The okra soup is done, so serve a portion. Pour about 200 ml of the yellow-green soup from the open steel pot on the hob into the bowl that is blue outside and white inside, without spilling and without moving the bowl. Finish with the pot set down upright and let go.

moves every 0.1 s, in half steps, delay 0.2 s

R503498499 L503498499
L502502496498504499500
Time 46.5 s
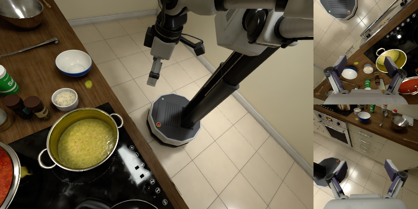C556 R521584525457557430412488545096e607503565 L522581328500600500484500401096e581493287

L500508491496508498500
L497514483493518497500
L492520474487526496500
L490526469483532494500
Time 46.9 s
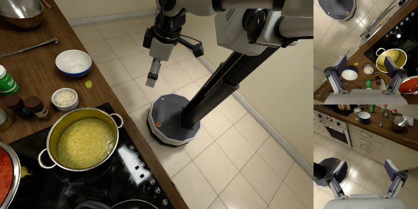C556 R521584525457557430411488545096e607503565 L522582327501600498480499402096e580492288

L490528466483534494500
L490530466483534494500
R504498500 L490528466483534494500
L490528466483536494500
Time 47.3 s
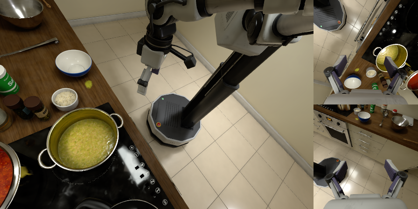C556 R521584525457557430411488545096e607503565 L519588321504599487458490410096e574492291

L489528468483534494500
L487528467483534494500
L488528465483534494496
L490528466483536494500
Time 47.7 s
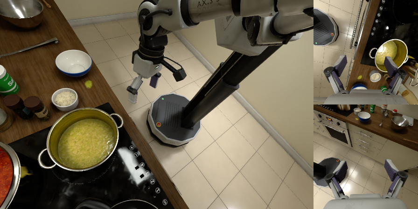C556 R521584525457557430412488545096e607503565 L516594314504596474436482425096e567492294

L490528466483536494487
L490528466483534494500
L489528468483534494490
L489528468483534494500
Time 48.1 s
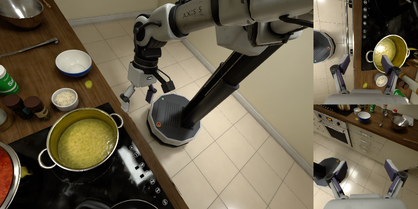C556 R521584525457557430411488545096e607503565 L513600307500593462419478446083e562495296

L487528467483536494491
L487528467483536494500
L487528467483534494491
L489528468483534494500
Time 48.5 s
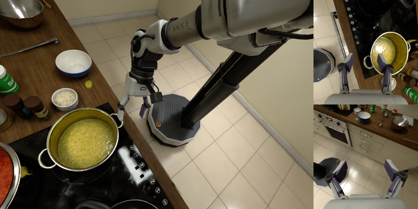C556 R521584525457557430411488545096e607503565 L510607301494588452407477471064e557499297

L489528468483534494495
L489528468483536494500
L489528468483536494500
L489526468483534494500
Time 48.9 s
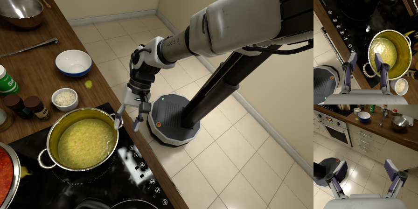C556 R521584525457557430411488545096e607503565 L507613294485582444402480498050e554505296

L488526470483532494500
L490522475487528496500
L493516481490522498500
L498508490494512499500
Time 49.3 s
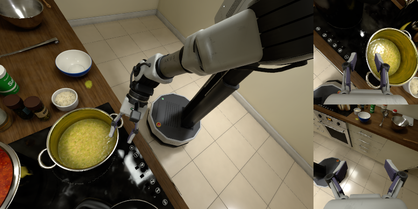C556 R521584525457557430411488545096e607503565 L504619287475576440404486523050e553512293

L502502496
hold
hold
hold
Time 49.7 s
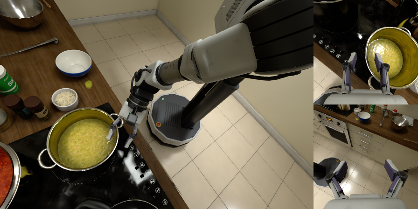C556 R521584525457557430411488545096e607503565 L503621286471574439406488531050e553515292

hold
hold
L504496497
L505496498
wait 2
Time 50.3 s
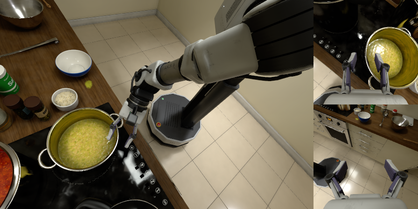C556 R521584525457557430411488545096e607503565 L503621285471574439406488531050e553515292

L501500498
L498508495
L495518491
L493532488
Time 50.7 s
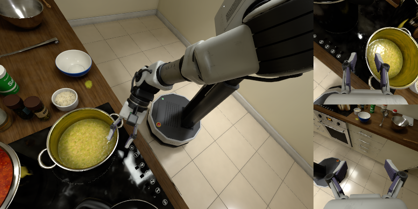C556 R521584525457557430411488545096e607503565 L503621285471574439406488531050e553515292

L490540484
L490540484
L493534488
L496530489
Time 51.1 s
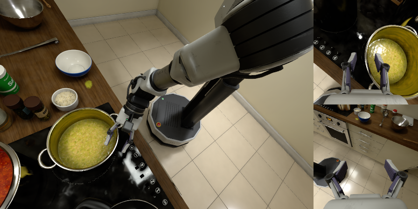C556 R521584525457557430411488545096e607503565 L501628282471574439406488531050e548518295

L497528492
L497526492
L496522494
L500512496
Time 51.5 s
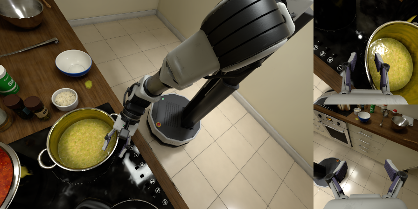C556 R521584525457557430411488545096e607503565 L499635280471574439406488531050e543522298

L501502498
hold
L503498499500502500460
L503498499500500500460
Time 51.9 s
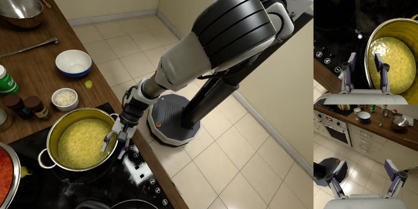C556 R521584525457557430411488545096e607503565 L498637280471574439406488531050e541524300

L502498501500500500460
L502498501500500500472
hold
hold
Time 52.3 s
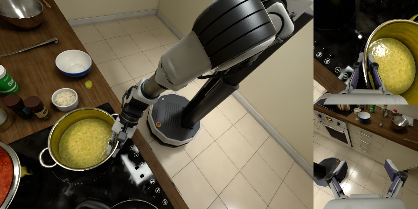C556 R521584525457557430411488545096e607503565 L498637279471574439406489531007e541524300

hold
hold
L505492503503498504500
L509484509502494505500
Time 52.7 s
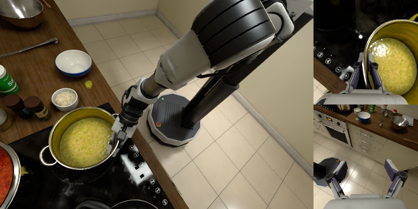C556 R521584525457557430411488545096e607503565 L498637280472574439406490531007e540524300

L508470511503494508500
L506454510503494508500
L506446510
L505440509500498509500
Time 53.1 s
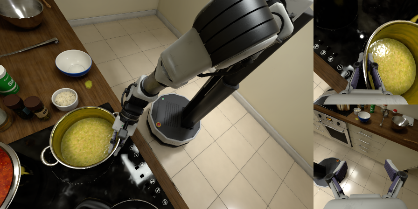C556 R521584525457557430411488545096e607503565 L499635281474574438405491528008e541522300

L503448508
L500460504
L501478503502498510500
hold
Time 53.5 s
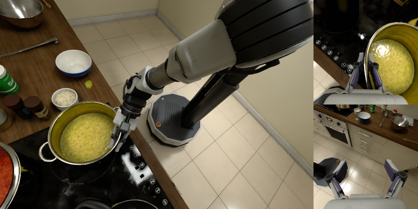C556 R521584525457557430411488545096e607504566 L500626282475574438404491527009e547517296

L503490504
hold
hold
L501484512503502508500
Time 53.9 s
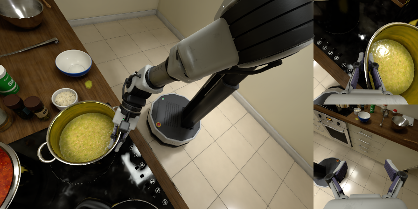C556 R521584525457557430411488545096e607503565 L500625282476574437404491526009e547516296

L498478523504502506500
L494470539
L493466552502504510500
L489458566502506510500
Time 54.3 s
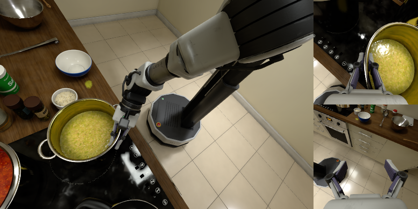C556 R521584524457557430411488545096e607503565 L500624284477575438404492527009e547515297

L488454576503508508500
L485450583502508505500
L486448584499508502500
L484444585497508496500
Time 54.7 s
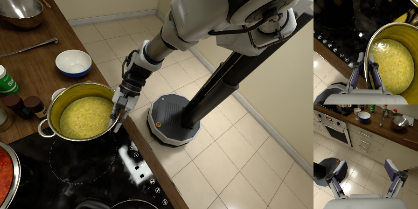C556 R521584525457557430411488545096e607503565 L497617297474575439405493531009e542507307

L485442583496508494500
L485444582495508491500
L488444576493508488500
L486448571492508485500
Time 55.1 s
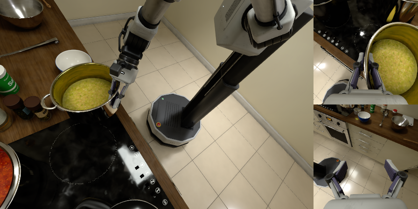C556 R521584525457557430411488545096e607503565 L494608314479575437407504536009e535496330

L486450566492506485500
L486456562491506487500
L486460558493506488500
L486464553492508485500
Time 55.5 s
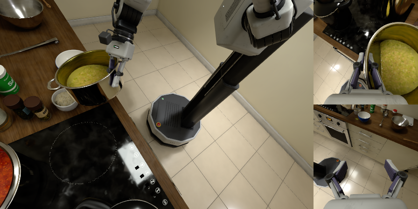C556 R521584525457557430411488545096e607504565 L491599328489572432411524540009e533490354

L487466551492506485500
L488470549492506485500
L487474547492506485500
L487476545493504483500
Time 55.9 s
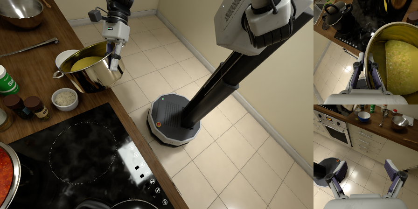C556 R521584525457557430411488545096e607504566 L488593340498567426419543540008e533490371

L488480543493502483500
L489482537494502488500
L491486529495502491500
L495488520496502494500
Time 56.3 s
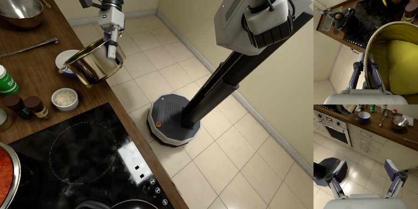C556 R521584525457557430411488545096e607504566 L485590350508560421429560538008e532496384

L498492513499502497500
hold
L502492501503500504500
L503492499502500505500
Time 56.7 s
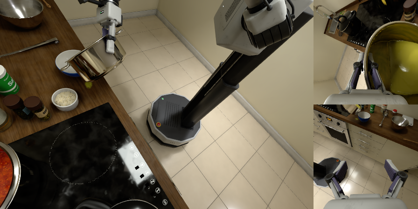C556 R521584525457557430411488545096e608504566 L484589353510557419434565537008e531499387

L504492500504500506500
hold
L504492502504500506500
hold
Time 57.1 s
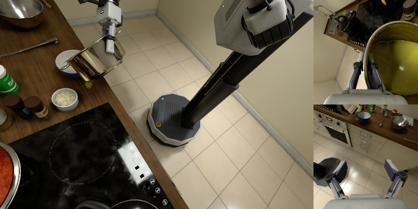C556 R521584525457557430411488545096e608504566 L484589353510558419433564538008e531499387

L502492501504500506500
L503492499
hold
hold
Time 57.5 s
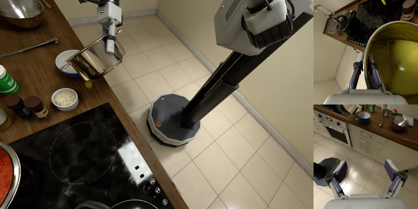C556 R521584525457557430411488545096e607504566 L484589353510558419433564538008e532499387

hold
hold
hold
hold
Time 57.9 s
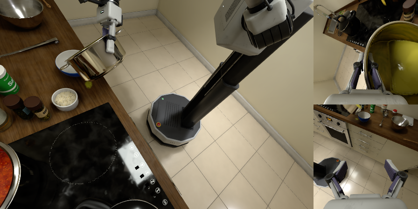C556 R521584525457557430411488545096e607504566 L484589353510558419433564538008e532498387

hold
hold
hold
hold
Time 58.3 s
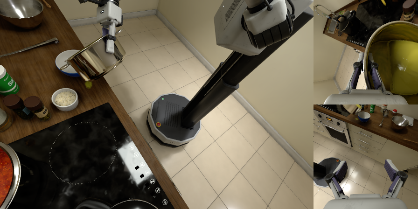C556 R521584525457557430411488545096e607504566 L484589353510558419433564538008e532498387

L499492502503500504500
L496490503499500502500
L495490502498500499500
L494490504496500498500
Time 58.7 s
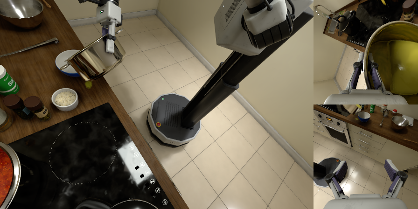C556 R521584525457557430411488545096e607504566 L483589353510558419433564538008e531499387

L494490504496500498500
L494490504496498500500
L495490502496498500500
L496490505496500500500
